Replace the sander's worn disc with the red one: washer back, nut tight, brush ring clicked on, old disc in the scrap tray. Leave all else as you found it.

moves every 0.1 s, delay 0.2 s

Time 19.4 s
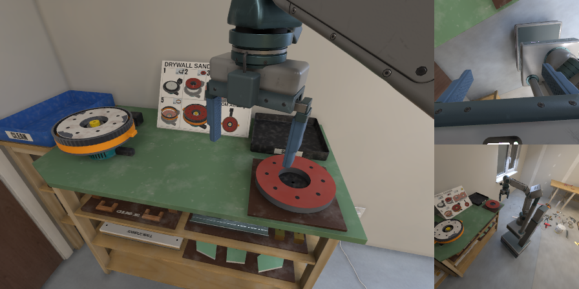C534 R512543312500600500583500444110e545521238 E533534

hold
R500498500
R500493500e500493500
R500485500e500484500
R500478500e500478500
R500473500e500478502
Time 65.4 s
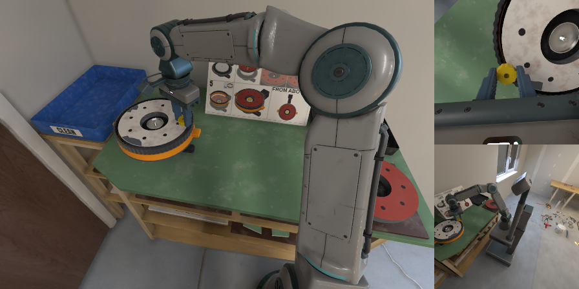C549 R479602364499600500432499573030e541527303 E508548

R532537486499531500500
R528546488500527500500
R525549489500524500500
R519551492500518500500
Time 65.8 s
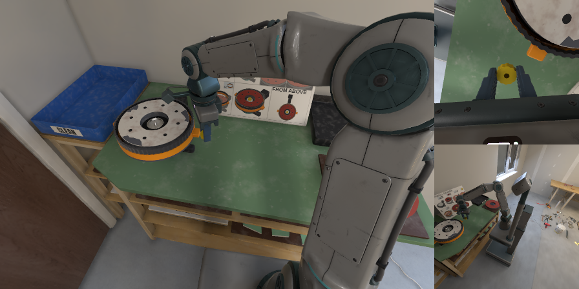C549 R494612357500600500477500597030e543522291 E508548

R514550495500513500500
R508542497500507500500
R503532498
R500520500
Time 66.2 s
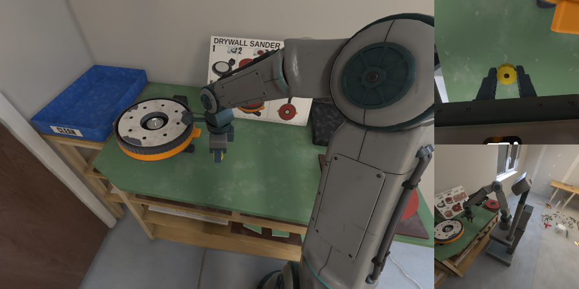C549 R502632353500600500505500600030e544523294 E508548

R500510500
R500503500
R500501500500500500517
hold
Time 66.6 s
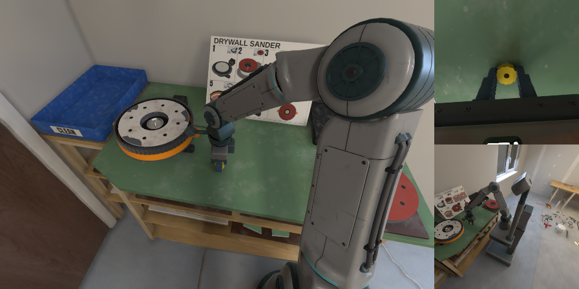C549 R503642353500600500507500600030e544526300 E508548

hold
hold
hold
hold
R500494500
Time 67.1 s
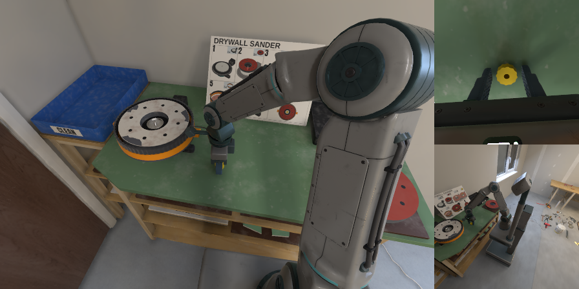C549 R503642353500600500507500600047e544526300 E508548

R500487500
R499475501
R497466501500500500505
R492458503
R486455506500500500506
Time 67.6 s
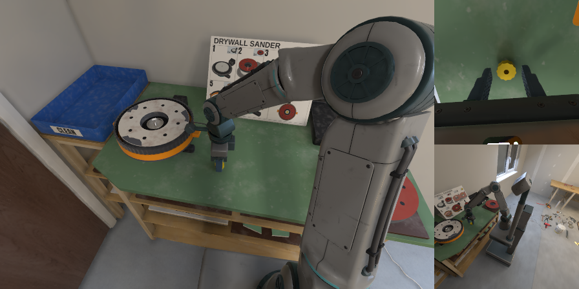C549 R503637353500600500507500600047e544524297 E508548

R480453509
R476454510500500500503
R473457511
R469464513
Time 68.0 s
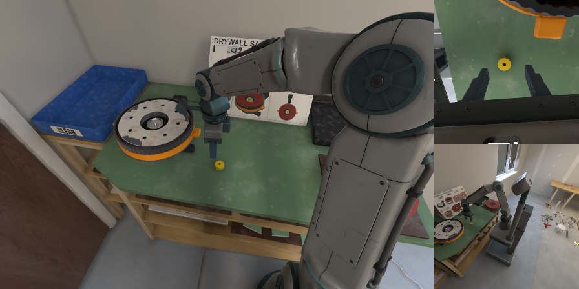C549 R498619355500600500508500600057e542521290 E508548

R463476517
R457487519
R453495521
R451499522
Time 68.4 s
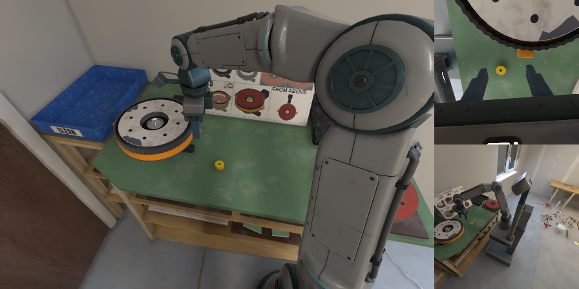C549 R485604361500600500507500600060e539523295 E508548

R450501522
R451502521
R457503518
R466506515
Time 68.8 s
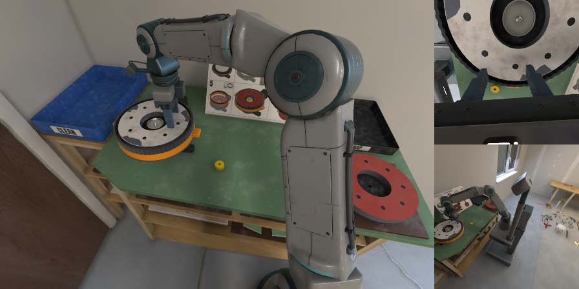C549 R466602370500600500508500600060e529532310 E508548

R480507509
R491507505e494509508
R498503501e500504505
hold
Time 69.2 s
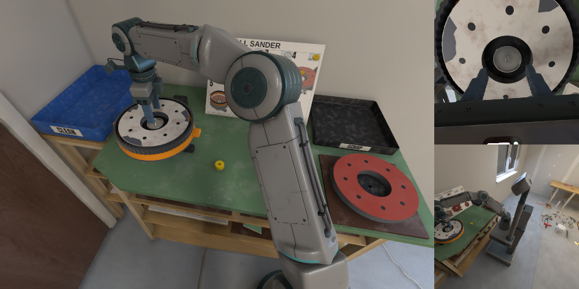C549 R452605377500600500507500600060e517542318 E508548

R500500500
hold
R500501500
R500506500
R500513500
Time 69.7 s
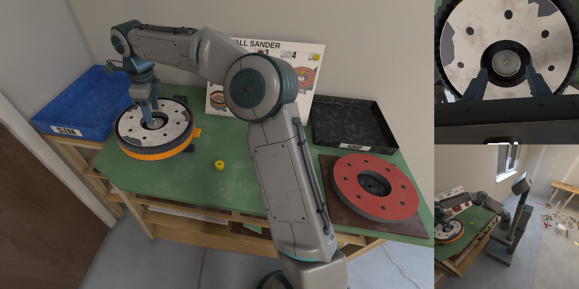C549 R451605377500600500508500600060e517543319 E508548

R500518500
R500519500
R499516500
R500512500
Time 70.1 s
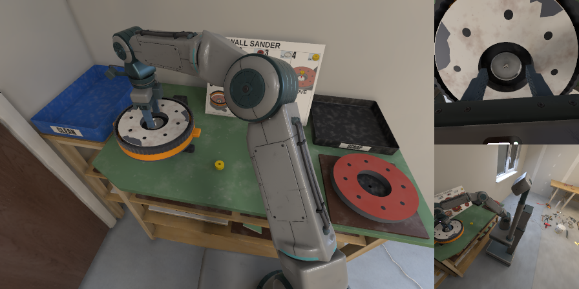C549 R451610377500600500507500600060e518544320 E508548

R500506499
hold
hold
R500500500500500500483
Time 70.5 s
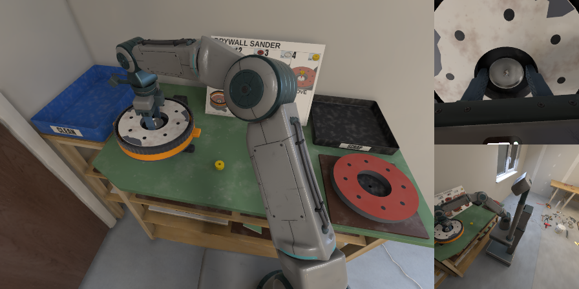C549 R451615377500600500507500600060e518545321 E508548

hold
hold
hold
hold
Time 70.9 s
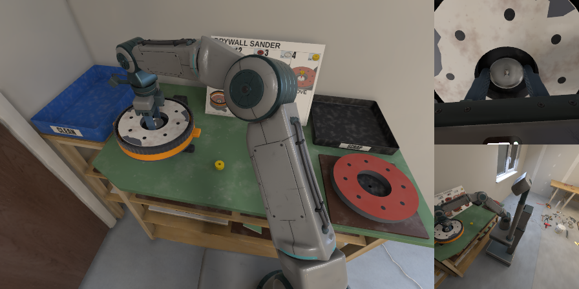C549 R451615377500600500508500600053e518545321 E508548

hold
R500495500
R500488500
R501477500
R505470500
R516471499
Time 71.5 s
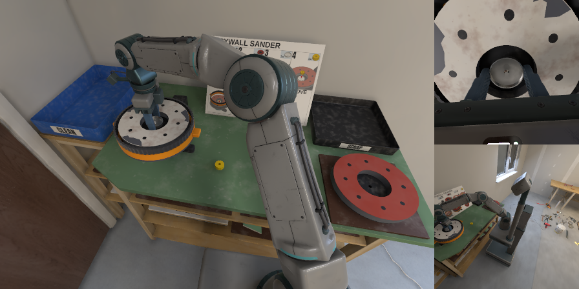C549 R451612377500600500508500600052e518544320 E508548

R529478499
R543488499
R553495499
R559499498
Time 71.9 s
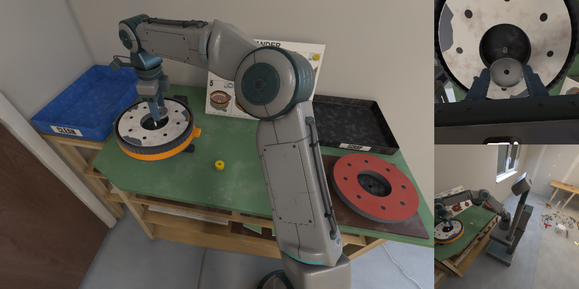C549 R459602377500600501508499600052e522540317 E508548

R559501498
R556505498
R551512499
R542526499
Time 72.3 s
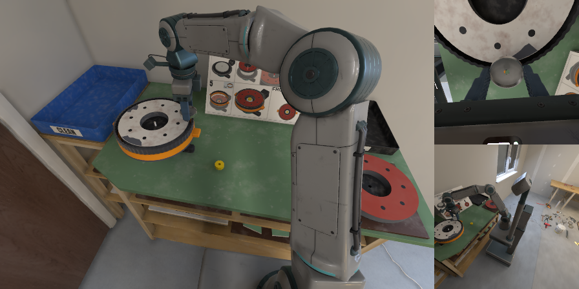C549 R482602376499600501508499600052e535531308 E508548

R534539500e517500501
R528548500
R525552500
R518553499
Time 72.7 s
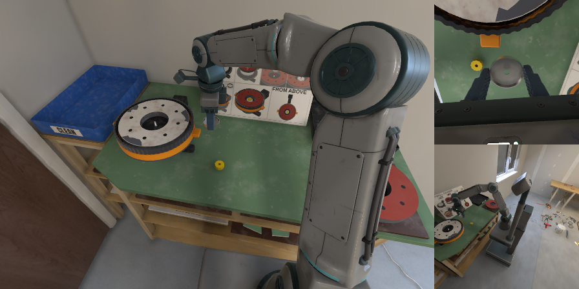C549 R499614375500600500508500600052e544528304 E508548

R513551499
R507543500
R503533500
R500520500
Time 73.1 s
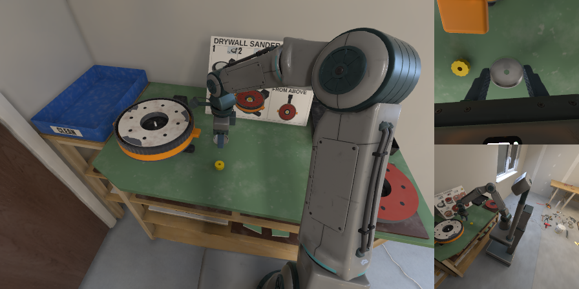C549 R506635374500600500507500600052e548532310 E508548

R500510500
hold
R500501500500500500513
hold
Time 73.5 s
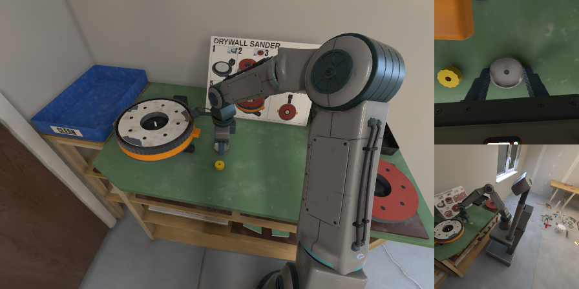C549 R506643374500600500507500600052e547535314 E508548

hold
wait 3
R500494500
R500487499
R499475499
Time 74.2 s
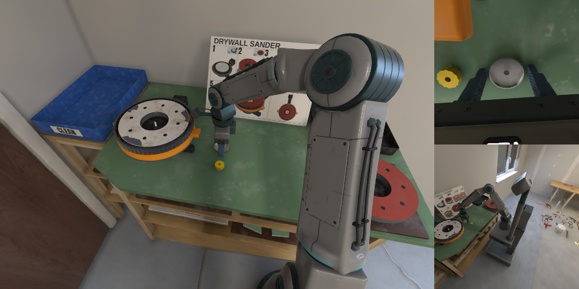C549 R506643374500600500507500600065e547535314 E508548

R497466500500500500496
R492457501
R487453500500500500496
R481451500
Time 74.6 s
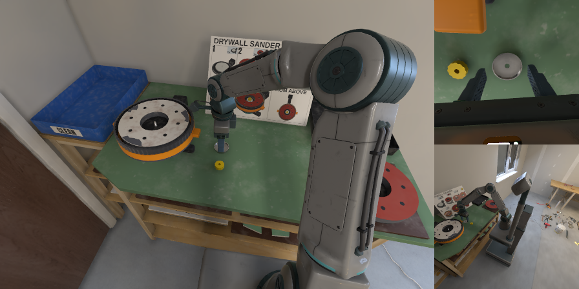C549 R505634374500600500508500600061e547532310 E508548

R478452500
R474456501
R470462501499500500497
R462474501
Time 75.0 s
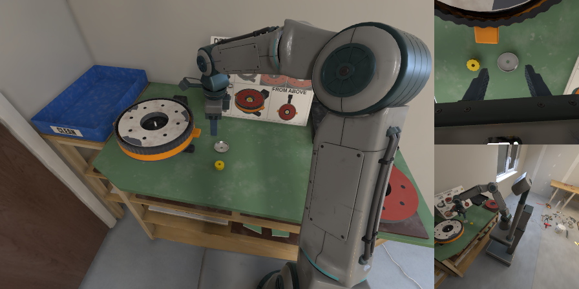C549 R498614375500600501508499600057e544528304 E508548

R454486502
R449495502
R446499501
R446501501e470521521
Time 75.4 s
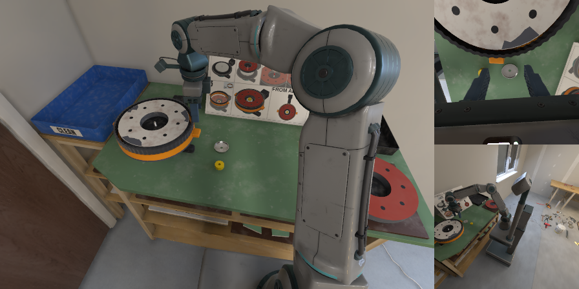C549 R483603376500600500507500600054e537530307 E508548

R447501501
R454504501
R463506501
R478507501
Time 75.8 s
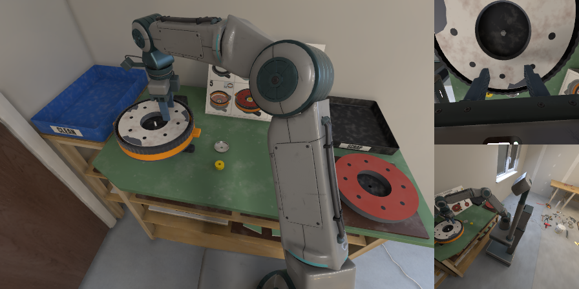C549 R461602377500600500508500600054e525538316 E508548

R490506501
R498504500
hold
R500500500
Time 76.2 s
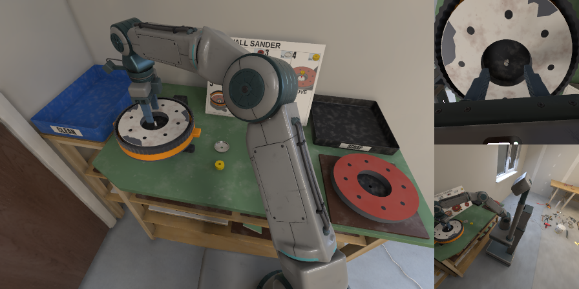C549 R451605377500600500508500600054e517543319 E508548

hold
R500501500
R501507500
R501513500
R500518500
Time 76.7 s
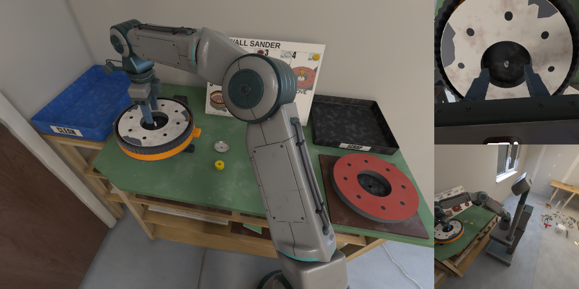C549 R450605377500600500508500600054e517543319 E508548

R500519500
R500516500
R501511500
R500506500
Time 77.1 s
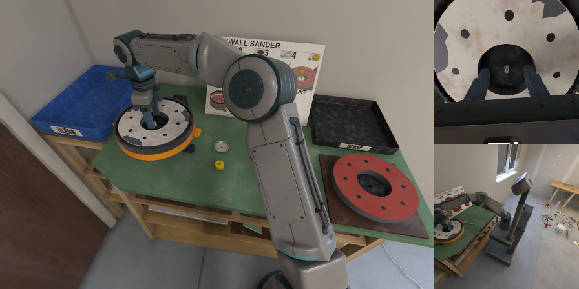C549 R451612377500600500507500600054e517544320 E508548

R500502500500500500519
hold
hold
hold
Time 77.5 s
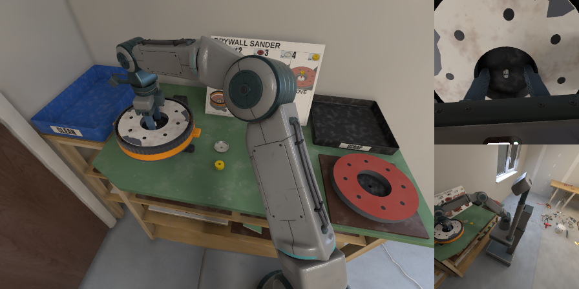C549 R451615377500600500507500600054e517545321 E508548

hold
hold
hold
hold
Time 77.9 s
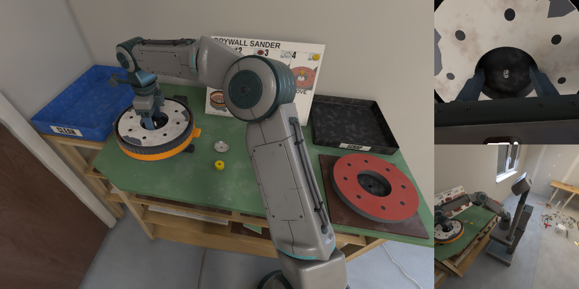C549 R451615377500600500507500600071e517545321 E508548

R500494499500500500506
R501487499500500500515
R502476500
R505470500500500500517
R516472499
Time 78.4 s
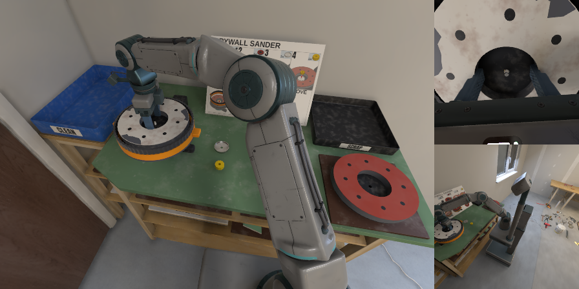C549 R451613377500600500507500600073e517544320 E508548

R530479497
R546489497
R555495496
R559499496500500500500
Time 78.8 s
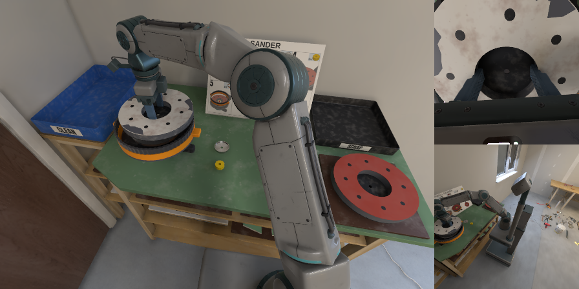C549 R457602376500600500508500600073e522540317 E508548

R560499496e536480477
R560500496e533482476
R560500496e528484475
R559499496e523486474
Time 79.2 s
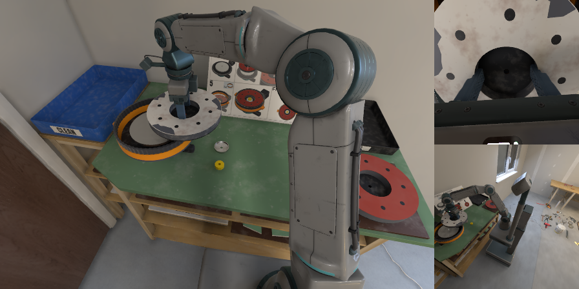C549 R480601374500600500507500600074e536530308 E508548

R559499496e520488474
R560500496e518489475
R560502495
R560504496
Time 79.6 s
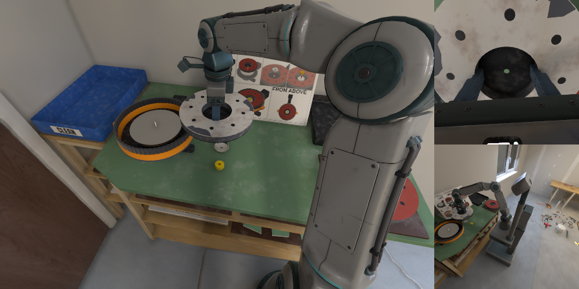C549 R504601372499600500507500600074e546524297 E508548

R560506496
R560507496
R559508496
R559508496
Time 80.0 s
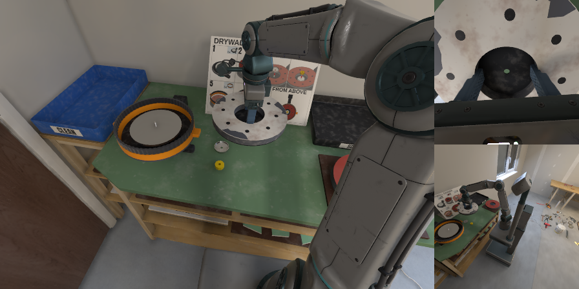C549 R529603370499600500507500600074e552521288 E508548

R559508496
R559507496
R559508496
R559508496
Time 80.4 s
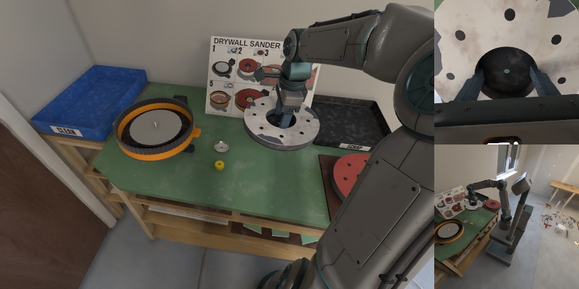C549 R553607368499600500507500600074e557520284 E508548

R559508497
R559508499
R559509502e527510506
R558508507e531514510
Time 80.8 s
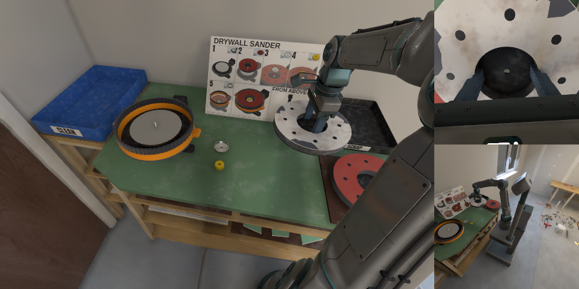C549 R577610365499600500507500600074e564522284 E508548

R557508513
R554508520
R551509525
R544508533
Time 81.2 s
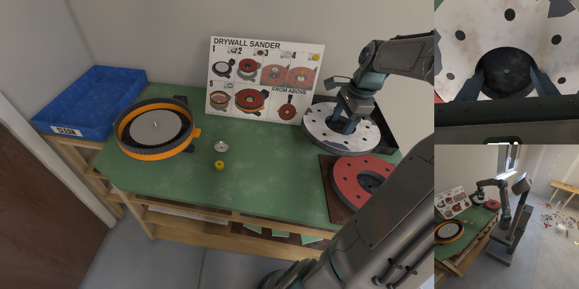C549 R601613367499600500507501600074e576528288 E508548

R537508541501500499500
R531508549
R528510551
R524515547
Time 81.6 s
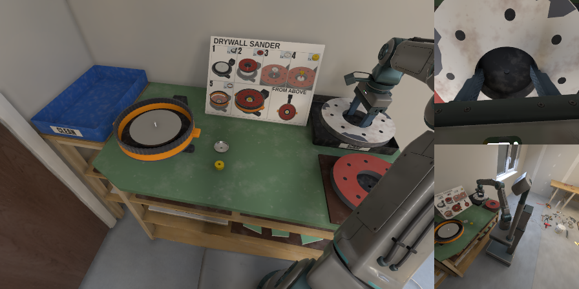C549 R620617380500600499507501600074e588540300 E508548

R519522539
R511533525501500500500
R505542513
R502541505
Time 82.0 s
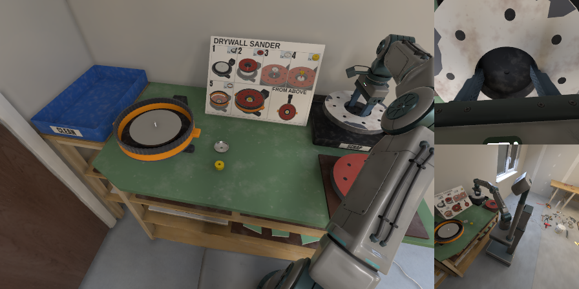C549 R631623398500600499507501600074e593562318 E508548

R500533502
R499521501
R499510500
hold
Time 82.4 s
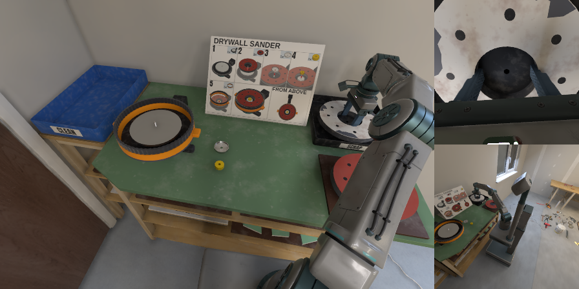C549 R633639401500600500507500600074e595570322 E508548

R500503500
hold
R500502500501500500490
R500502500501500500490
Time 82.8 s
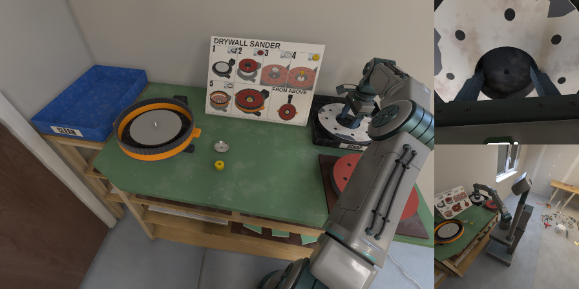C549 R633641401500600499507501600074e596571323 E508548

R500502500501500500490
R500501500500500500490
hold
hold
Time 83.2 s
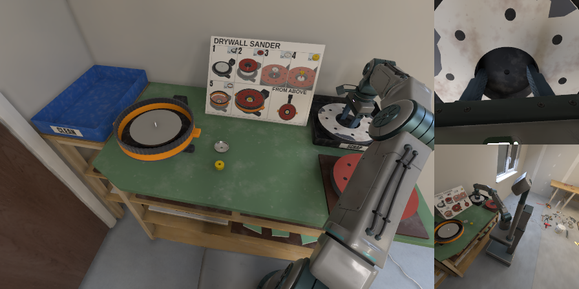C549 R633642401500600500507500600053e596570322 E508548

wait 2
R500495500
R500487500
R500474500
R499465499
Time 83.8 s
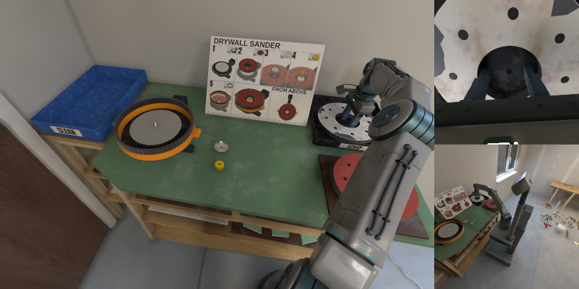C549 R633640401500600500507500600054e596570322 E508548

R498464492
R496469481
R494480466
R491490454
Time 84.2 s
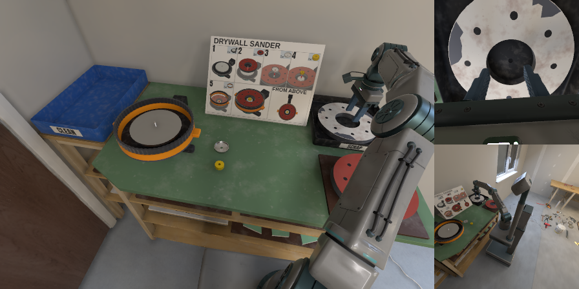C549 R632628399500600500507500600054e594566321 E508548

R489496447
R489498445e495458451
R489499444500500500500
R490500444
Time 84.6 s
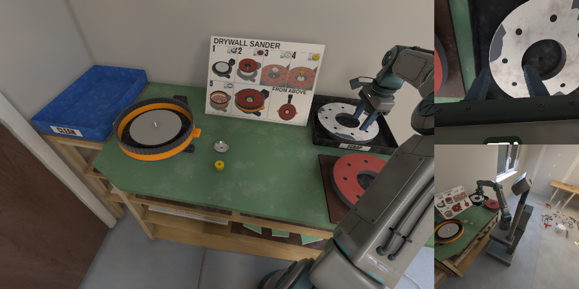C549 R628623381500600500507500600054e593547305 E508548

R489499444
R489499444
R489499444
R489499444
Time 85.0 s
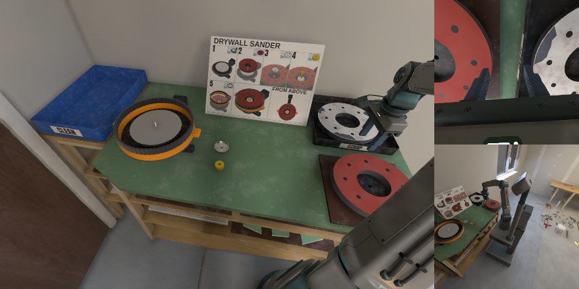C549 R623623358501600501507499600054e587533287 E508548

R490499447
R491499451
R493500463
R496500476
